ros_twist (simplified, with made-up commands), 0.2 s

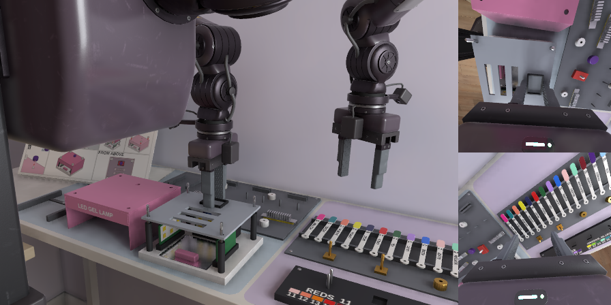R 475 -238 142, 0 1 -100, -41 -91 -1, 67. L 339 -4 89, 0 0 -100, 99 10 0, 33. Base. Camera -236 -415 375, 81 53 -27, 55 -83 1

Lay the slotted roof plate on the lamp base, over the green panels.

right_twist: {linear: {x: 0.000, y: 0.000, z: 0.000}, angular: {x: 0.00, y: 0.00, z: 0.00}}
right_gripper: {position: 0.067}
left_twist: {linear: {x: -0.003, y: 0.003, z: -0.022}, angular: {x: 0.00, y: 0.00, z: 0.00}}
left_gripper: {position: 0.000}
cmd_vel: {linear: {x: 0.000, y: 0.000}, angular: {z: 0.00}}
